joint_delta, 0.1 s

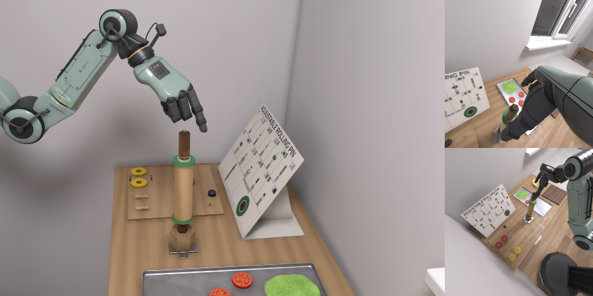R joints 31 43 100 -15 -103 45, 665 -381 1198, 33 7 -94, 20 -98 0, 82, tips 19 -13 147, 19 125 148, 8 52 89, -13 49 80. Torso joints 713. Camera 192 -1276 1643, 49 74 -46, 85 -52 6

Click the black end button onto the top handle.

R490503494493501506493t500508502i500491502m500500500r500500500
